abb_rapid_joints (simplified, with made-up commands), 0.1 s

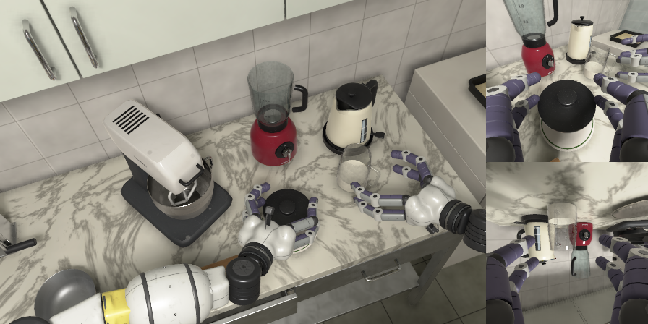R joints 89 54 -91 119 -147 36 152, 842 -162 1049, 78 52 -36, -55 83 1, 147, tips 29 -86 235, 29 86 235, -29 86 235, -29 -86 235. L joints 109 47 -112 127 -154 48 -3, 789 124 1053, 81 -43 -40, -46 -89 0, 121, tips 29 73 234, 29 -73 234, -29 -82 234, -29 82 234. Torso joints 571. Camera 116 209 2230, 58 2 -81, -8 -99 -9
T_ROB_R: MoveAbsJ [89.3,54.2,-91.3,119.2,-146.5,36.2,151.9], v10, fine, tool0;
T_ROB_R: g_MoveTo 146.7;
T_ROB_R: Set_thumb [29.5,-86.0,234.8];
T_ROB_R: Set_index [29.5,86.3,234.9];
T_ROB_R: Set_middle [-29.5,85.8,234.7];
T_ROB_R: Set_ring [-29.5,-86.0,234.6];
T_ROB_L: MoveAbsJ [109.0,47.1,-111.7,127.2,-154.4,47.5,-2.9], v10, fine, tool0;
T_ROB_L: g_MoveTo 120.7;
T_ROB_L: Set_thumb [29.5,73.4,234.4];
T_ROB_L: Set_index [29.5,-72.9,234.4];
T_ROB_L: Set_middle [-29.5,-81.9,233.9];
T_ROB_L: Set_ring [-29.5,81.9,233.9];
Set_torso [571.2];

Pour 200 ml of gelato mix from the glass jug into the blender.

T_ROB_R: MoveAbsJ [83.9,54.8,-89.0,121.3,-149.4,40.8,152.6], v300, fine, tool0;
T_ROB_R: g_MoveTo 147.0;
T_ROB_R: Set_thumb [29.5,-86.8,234.6];
T_ROB_R: Set_index [29.5,87.1,234.6];
T_ROB_R: Set_middle [-29.5,85.8,234.8];
T_ROB_R: Set_ring [-29.5,-85.6,234.6];
T_ROB_L: MoveAbsJ [105.0,47.0,-112.1,126.9,-159.3,47.7,-1.3], v300, fine, tool0;
T_ROB_L: g_MoveTo 121.3;
T_ROB_L: Set_thumb [29.5,73.5,234.4];
T_ROB_L: Set_index [29.5,-73.4,234.1];
T_ROB_L: Set_middle [-29.5,-22.9,226.0];
T_ROB_L: Set_ring [-29.5,22.9,225.9];
